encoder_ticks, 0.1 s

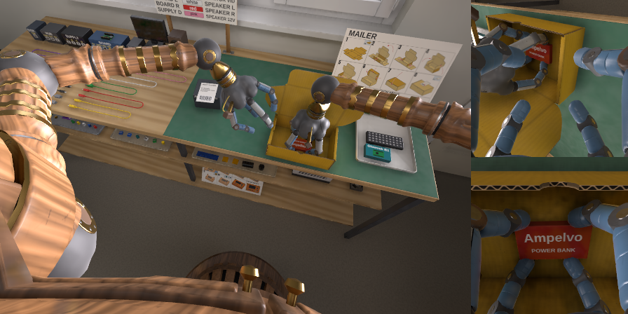R joints 33 77 -106 95 75 -75 21, 675 -101 782, 0 0 -100, 72 69 0, 69, tips 0 -45 178, 45 -2 178, -2 43 178, -46 2 178. L joints 53 80 -100 109 101 -52 4, 637 69 927, 1 -63 -78, -72 54 -45, 85, tips 0 52 179, 52 0 179, 0 -52 179, -53 0 179. Torso joints 313. Base. Camera 104 19 1542, 50 14 -86, 26 -97 0
2427,2926,845,3124,2905,1191,2288,69,0,-45,178,45,-2,178,-2,43,178,-46,2,178,2657,2956,906,3292,3199,1460,2090,85,0,52,179,52,0,179,0,-52,179,-53,0,179,313,0,0,2048

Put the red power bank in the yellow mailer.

2428,2924,843,3122,2903,1192,2286,67,0,-46,178,45,-2,178,-2,44,178,-46,2,178,2656,2956,906,3292,3199,1460,2090,85,0,53,179,52,0,179,0,-52,179,-53,1,179,313,0,0,2048
